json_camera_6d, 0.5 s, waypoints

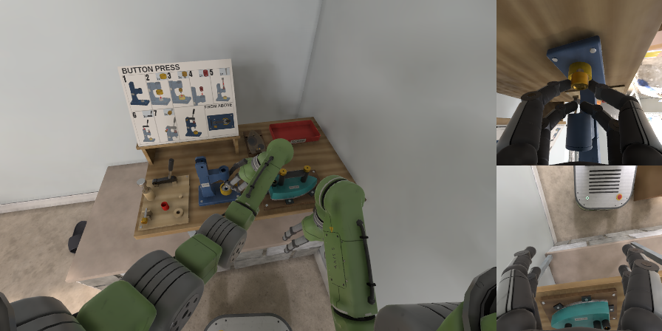R 188 232 612, 0 66 75, -100 2 -2, 126, tips 18 -74 147, 18 74 147, -18 74 147, -18 -74 147. L -67 60 788, -66 40 64, -17 74 -65, 21, tips 18 18 147, 18 -18 147, -18 -9 144, -18 9 143. Base. Camera 711, 0 -66 -75
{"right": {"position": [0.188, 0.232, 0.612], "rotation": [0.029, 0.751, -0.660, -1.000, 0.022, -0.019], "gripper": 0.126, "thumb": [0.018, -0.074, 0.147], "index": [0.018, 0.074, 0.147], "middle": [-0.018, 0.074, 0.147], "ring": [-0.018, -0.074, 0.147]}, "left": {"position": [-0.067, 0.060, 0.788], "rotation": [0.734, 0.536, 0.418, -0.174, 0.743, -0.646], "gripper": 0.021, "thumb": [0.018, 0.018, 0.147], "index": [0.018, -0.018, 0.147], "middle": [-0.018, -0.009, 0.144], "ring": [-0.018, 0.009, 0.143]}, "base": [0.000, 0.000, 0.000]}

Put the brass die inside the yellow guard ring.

{"right": {"position": [0.188, 0.232, 0.612], "rotation": [0.029, 0.752, -0.659, -1.000, 0.022, -0.018], "gripper": 0.126, "thumb": [0.018, -0.074, 0.147], "index": [0.018, 0.074, 0.147], "middle": [-0.018, 0.074, 0.147], "ring": [-0.018, -0.074, 0.147]}, "left": {"position": [-0.091, 0.058, 0.790], "rotation": [0.745, 0.528, 0.407, -0.175, 0.744, -0.645], "gripper": 0.007, "thumb": [0.018, 0.015, 0.146], "index": [0.018, -0.014, 0.146], "middle": [-0.018, -0.015, 0.146], "ring": [-0.018, 0.013, 0.145]}, "base": [0.000, 0.000, 0.000]}
